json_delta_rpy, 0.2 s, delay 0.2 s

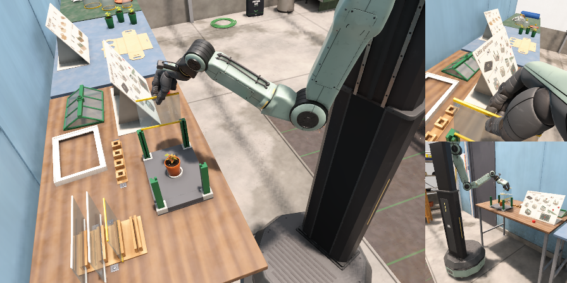R 385 -490 274, 43 -18 -89, -29 -96 5, 0, tips 20 48 149, 30 66 149, 9 65 150, -13 52 67. Base. Camera 743 343 857, -42 -61 -67, -79 61 -6

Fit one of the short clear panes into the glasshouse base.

{"arm": {"position": {"x": 3.0, "y": -0.4, "z": -4.6}, "rotation": {"roll": 0.5, "pitch": 1.2, "yaw": 0.0}}}
